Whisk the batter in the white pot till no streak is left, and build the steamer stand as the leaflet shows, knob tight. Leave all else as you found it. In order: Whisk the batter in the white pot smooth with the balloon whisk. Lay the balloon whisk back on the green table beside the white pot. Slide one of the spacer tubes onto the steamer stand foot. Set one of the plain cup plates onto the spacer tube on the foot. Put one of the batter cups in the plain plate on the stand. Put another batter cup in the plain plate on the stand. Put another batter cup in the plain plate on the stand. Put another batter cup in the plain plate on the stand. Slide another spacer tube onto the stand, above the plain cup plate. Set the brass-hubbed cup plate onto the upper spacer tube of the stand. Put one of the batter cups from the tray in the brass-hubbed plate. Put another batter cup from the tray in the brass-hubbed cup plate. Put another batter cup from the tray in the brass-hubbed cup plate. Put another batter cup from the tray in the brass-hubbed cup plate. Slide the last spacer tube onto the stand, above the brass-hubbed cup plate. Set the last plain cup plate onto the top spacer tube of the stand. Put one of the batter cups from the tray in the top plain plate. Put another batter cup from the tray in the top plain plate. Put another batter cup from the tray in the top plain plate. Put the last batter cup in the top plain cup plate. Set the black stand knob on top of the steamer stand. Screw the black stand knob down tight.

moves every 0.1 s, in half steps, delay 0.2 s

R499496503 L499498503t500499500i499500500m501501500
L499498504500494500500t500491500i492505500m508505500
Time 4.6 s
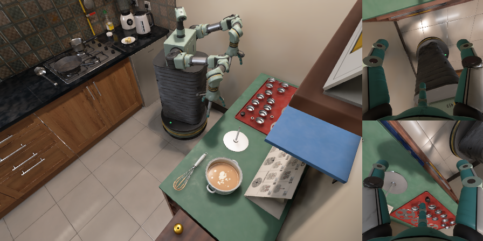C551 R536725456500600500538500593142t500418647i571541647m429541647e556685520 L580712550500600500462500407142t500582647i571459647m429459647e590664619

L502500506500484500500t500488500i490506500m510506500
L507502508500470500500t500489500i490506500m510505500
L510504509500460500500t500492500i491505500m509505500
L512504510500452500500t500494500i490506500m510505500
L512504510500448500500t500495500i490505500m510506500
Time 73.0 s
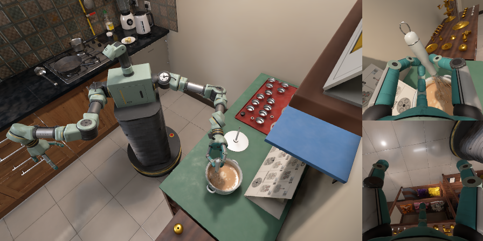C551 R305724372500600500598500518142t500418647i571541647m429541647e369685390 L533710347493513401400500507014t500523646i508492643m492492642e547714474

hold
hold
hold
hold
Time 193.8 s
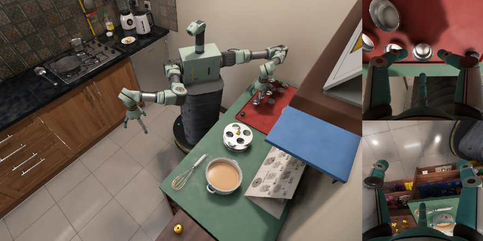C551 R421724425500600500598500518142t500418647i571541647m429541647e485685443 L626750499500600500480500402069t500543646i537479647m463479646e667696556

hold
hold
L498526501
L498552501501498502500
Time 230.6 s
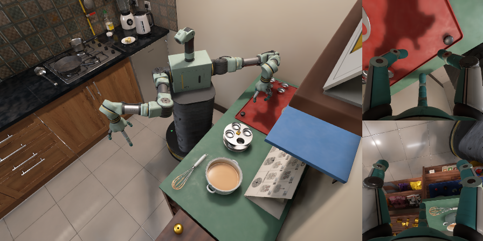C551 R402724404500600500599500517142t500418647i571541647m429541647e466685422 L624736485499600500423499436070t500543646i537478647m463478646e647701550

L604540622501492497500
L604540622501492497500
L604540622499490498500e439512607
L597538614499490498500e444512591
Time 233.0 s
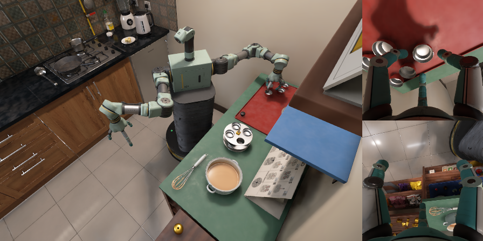C551 R402724404500600500599500517142t500418647i571541647m429541647e466685422 L658754523500600500430500429070t500543646i537478647m463478646e629709586

hold
hold
Lt500496500i497502500m503502500
Lt500495500i496503500m504502500
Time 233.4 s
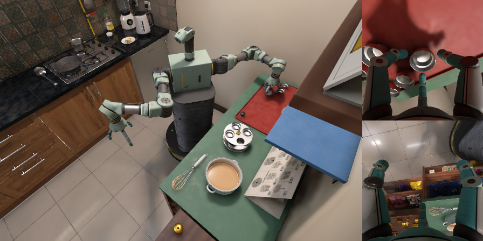C551 R402724404500600500599500517142t500418647i571541647m429541647e466685422 L658761523500600499430500429070t500543646i537478647m463478646e628712586

Li496503500m504502500
Lt500495500i496503500m504502500
Lt500496500i496502500m504502500
Lt500496500i496502500m504502500
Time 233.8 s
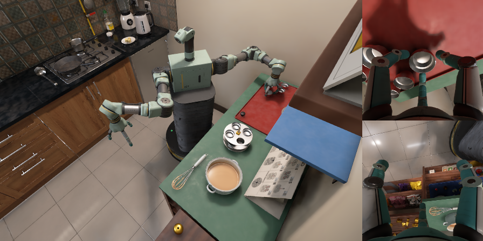C551 R402724404500600500599500517142t500418647i571541647m429541647e466685422 L658762523500600499430500429061t500539646i533481647m467480646e628712586

Li496502499m503502500
Lt500492498i489506497m510506497
L499494503t500487496i483510494m516510494
L499474503i485509495m515509495
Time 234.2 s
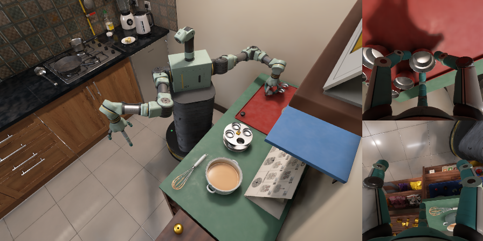C551 R402724404500600500599500517142t500418647i571541647m429541647e466685422 L658761523500600499430500429055t500535647i531483647m469482646e628712586

L496450501t500490497i487507495m513507496
L494420494500498500500t500492498i488507496m512506497
L485402482i489506497m511505497e522454479
L468398452500496500500t500493498i490506497m510505497e536456459
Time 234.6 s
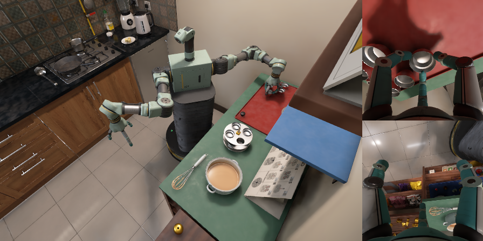C551 R402724404500600500599500517142t500418647i571541647m429541647e466685422 L658758523500600499430500429052t500534646i529483646m470483646e628709586

L450406422500494500500e549462435
L435420396500492500500e558460415
L427428382500492500500i491505497m509505497e564468394
L423436375500492500500
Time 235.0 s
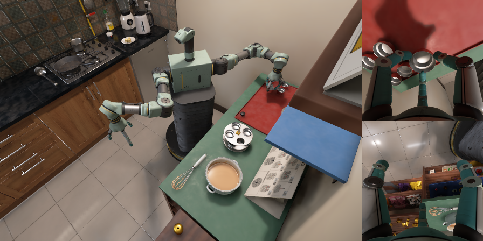C551 R402725404500600500599500517142t500418647i571541647m429541647e466685422 L654744516500600499432500427053t500534646i530483646m470483646e634703579

L419440372500492500500
L417442371500492500500
L417444371500492500500
L417446371500492500500i490506497m510505497
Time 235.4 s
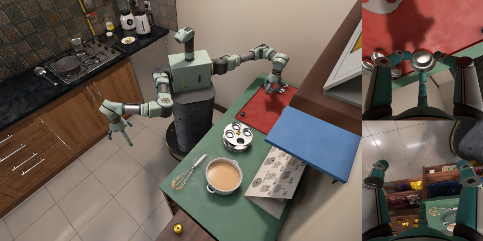C551 R402724404500600500599500517142t500418647i571541647m429541647e466685422 L643735497501600500435500424053t500534646i530483646m470483646e644699561

L416446369498490501500
L416448369498490501500
L414450369498492501500
L412452370500492500500e492462331
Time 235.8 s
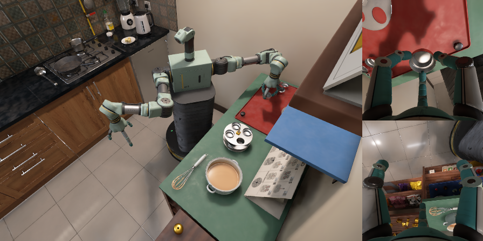C551 R402724404500600500599500517142t500418647i571541647m429541647e466685422 L631727478501600500438500421053t500534646i530483646m470482646e649695537

L412456370500492500500e480452339
L412458368500492500500e467442346
L410460369498492501500e457442352
L410464369498492501500
